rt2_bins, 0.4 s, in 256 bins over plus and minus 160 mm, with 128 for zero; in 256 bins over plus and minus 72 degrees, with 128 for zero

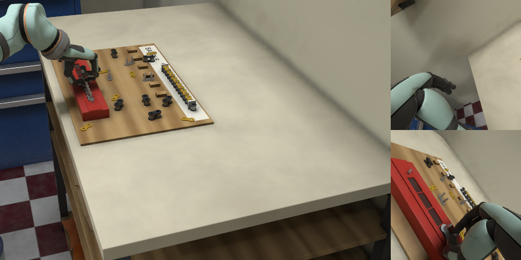R 357 -455 863, 9 -5 -99, 98 -16 10, 0, tips 16 30 90, 16 44 91, 6 38 54. L 466 -55 1175, 0 0 -100, -100 0 0, 81, tips 13 10 103, 18 -89 104, 3 -90 105. Camera -212 -1378 1426, 59 60 -54, 73 -69 4

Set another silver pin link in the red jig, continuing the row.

0 127 128 127 128 128 134 255 128 128 128 128 128 128 128 128 128 128 128 128 128 128 128 0 128 128 128 128 128 128 128 128 128
